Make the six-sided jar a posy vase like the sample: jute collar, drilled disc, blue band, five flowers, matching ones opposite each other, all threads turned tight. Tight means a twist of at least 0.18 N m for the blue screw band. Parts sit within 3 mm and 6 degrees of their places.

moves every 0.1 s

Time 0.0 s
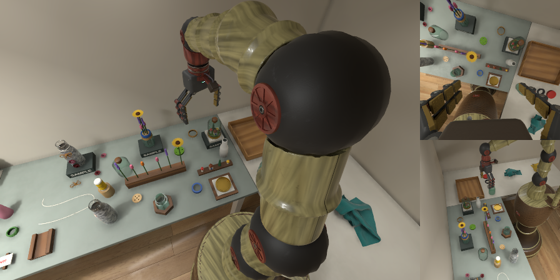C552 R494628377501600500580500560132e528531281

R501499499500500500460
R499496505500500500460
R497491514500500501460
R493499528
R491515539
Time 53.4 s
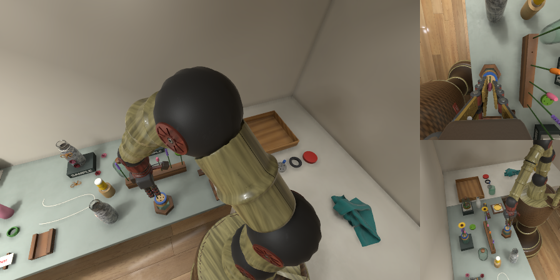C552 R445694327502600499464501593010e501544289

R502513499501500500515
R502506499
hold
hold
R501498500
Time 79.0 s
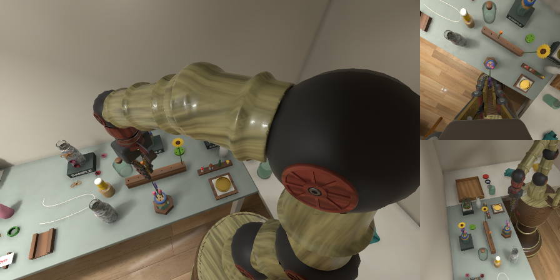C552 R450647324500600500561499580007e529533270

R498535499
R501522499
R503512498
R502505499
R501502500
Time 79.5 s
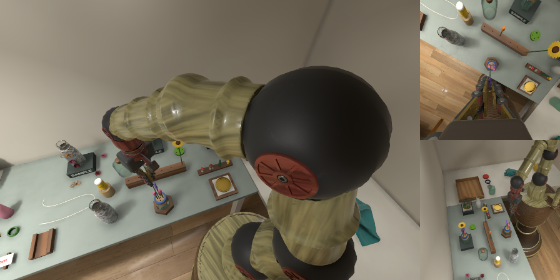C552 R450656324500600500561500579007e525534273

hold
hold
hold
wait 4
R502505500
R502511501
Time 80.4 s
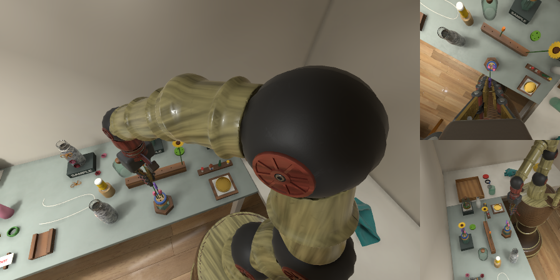C552 R450657324500600500561500579007e524534273

R502513500
R502510500
R502508499
R502507500
R502504500
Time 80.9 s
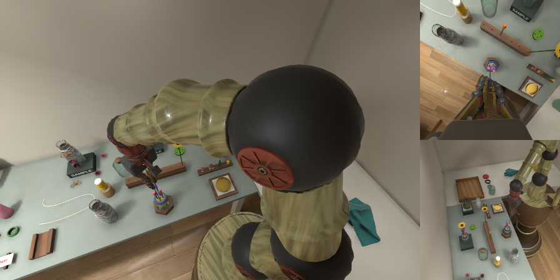C552 R450663324500600500561500579007e522535275

hold
hold
R501508500
R501519500
R501530500
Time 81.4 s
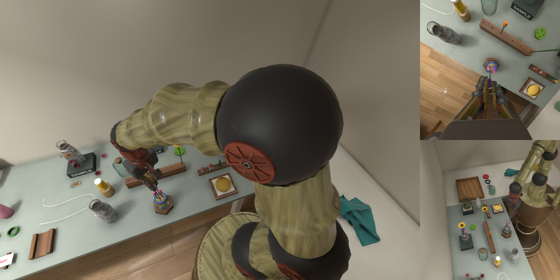C552 R450669324500600500561500579007e519536277

R501534500
R502533500
R502528500
R502520500
R501513499500500500515
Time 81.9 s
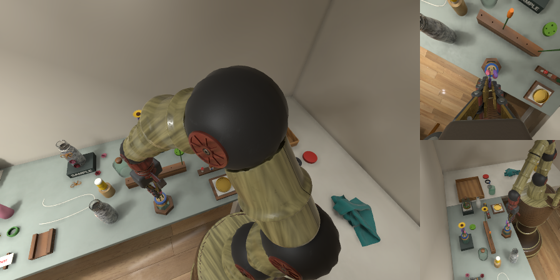C552 R450684324500600499561500579007e511540282

R501506499
Re494497504
R502499500
hold
hold
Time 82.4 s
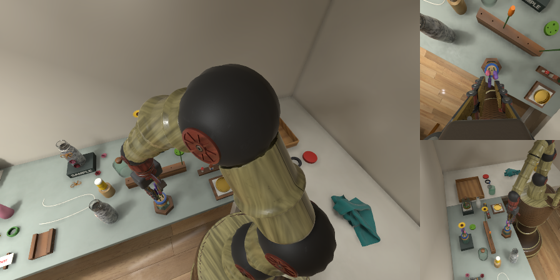C552 R450686324500600499561500579022e509540284

hold
hold
R501485500
R502471502501499501540
R505461513501491501540
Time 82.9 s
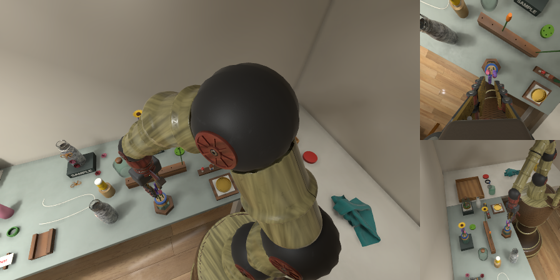C552 R450678325500600500559500580022e513538281

R511461525500482500540
R514465540500476500540
R516473549500474500540
R518479553500473499540
R518482554501472499500
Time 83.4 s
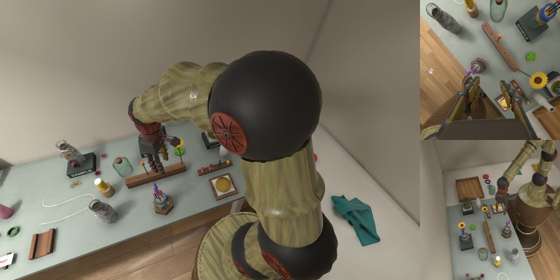C552 R457664347499600499520501598055e517536283

R519485554501472500500
R519489554501473500500
R519495554502474500500
R518502551502475499500
R515510539501480499500
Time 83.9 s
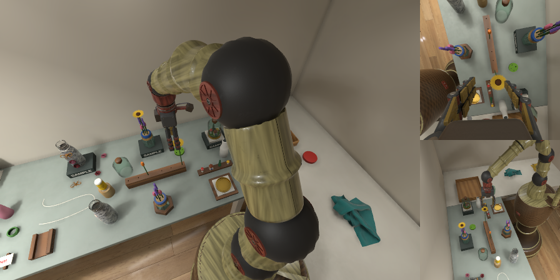C552 R465661373500600499474501597073e515539295

R510516526501485500500
R505515512
R502510503
R501505499
R501503499
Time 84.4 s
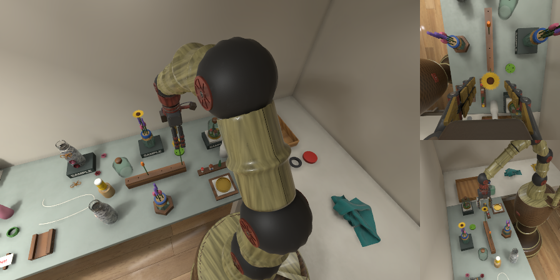C552 R467667378500600500465500594073e513541302

hold
hold
hold
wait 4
R500499499
hold
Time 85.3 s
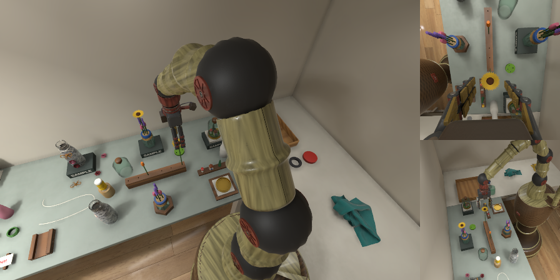C552 R467668378500600500465500594073e512542302

hold
hold
R501506500
R501513500
R500516499
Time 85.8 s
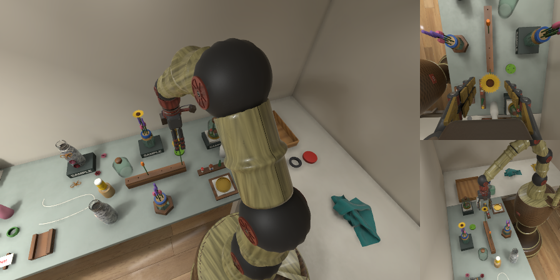C552 R466672378500600500465500594073e511543303

R500512499
R501507499
hold
hold
R501498499500499500466
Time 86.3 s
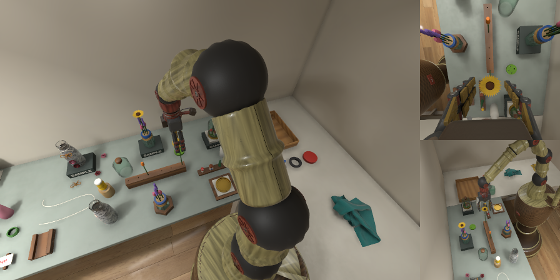C552 R466675378500600500465500594073e511544305

hold
hold
hold
hold
hold
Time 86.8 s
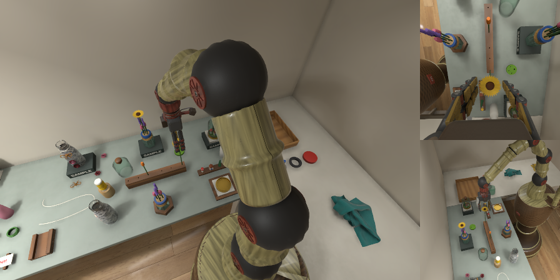C552 R466675378500600500464500593059e511544305

hold
hold
hold
hold
hold
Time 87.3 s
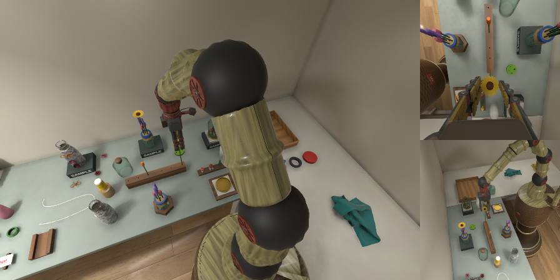C552 R466674378500600500464500593044e510544305

hold
R501499500500500500493
hold
hold
hold
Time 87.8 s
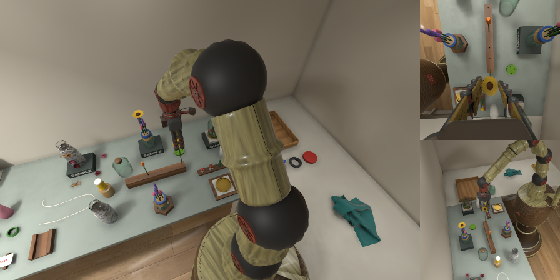C552 R466674378500600500464500593040e510544305

R502499499501500500507
R501499499501500500509
R501499499
hold
hold
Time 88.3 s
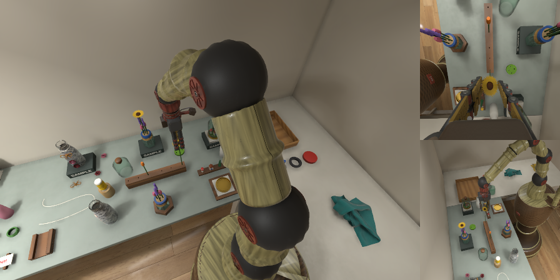C552 R466674378500600500464500593040e510544305

R501486499
R501472499500501500500
R501456499500503500500
R500449495500506500500
R496446487500511500500
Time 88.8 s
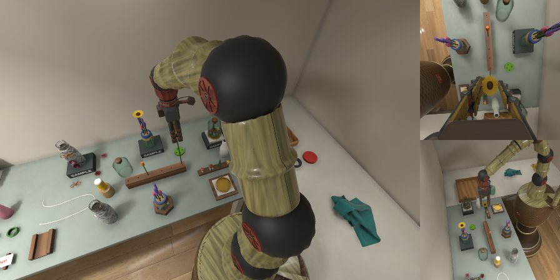C552 R466657376500600501470499595040e514540298

R492449477500516500500
R490453470499519500500
R488456466499520500500
R487458465499520500500
R487459463499520500500
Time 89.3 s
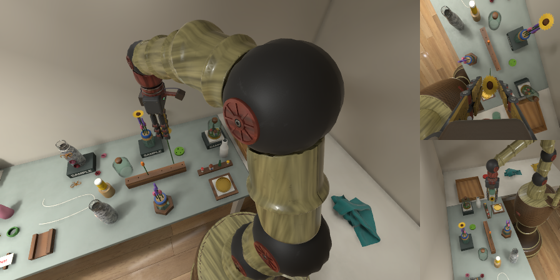C552 R460634361500600501503499600040e521534283

R487460462499519500500
R487461461499519501500
R486462460499520501500
R486465458499520500500
R485472456499519500500
